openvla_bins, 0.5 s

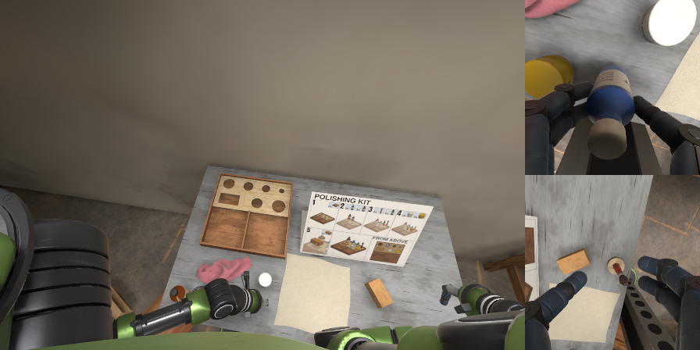R 501 371 623, 11 64 76, 11 75 -65, 53, tips 0 -36 146, 12 34 146, -12 34 146. L -43 442 815, 0 53 85, 100 -1 1, 36, tips 0 26 145, 12 -27 146, -12 -26 146. Base. Camera 1022, 0 -53 -85

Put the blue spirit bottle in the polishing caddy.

128 128 128 128 128 128 108 128 128 128 128 128 128 128 128 128 125 58 136 128 115 107 42 128 128 128 128 128 128 128 128 128 128 128 128
